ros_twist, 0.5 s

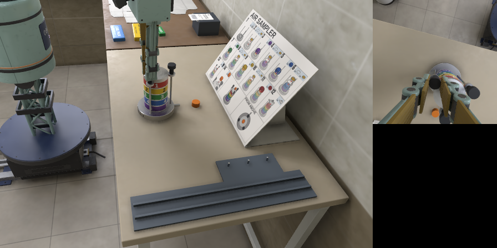R 524 -632 187, 0 0 -100, -12 99 0, 24. Base. Camera 430 -1360 632, 22 72 -66, 97 -23 7

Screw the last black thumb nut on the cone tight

twist: {linear: {x: 0.000, y: 0.000, z: 0.000}, angular: {x: 0.00, y: 0.00, z: -1.52}}
gripper: {position: 0.014}
cmd_vel: {linear: {x: 0.000, y: 0.000}, angular: {z: 0.000}}
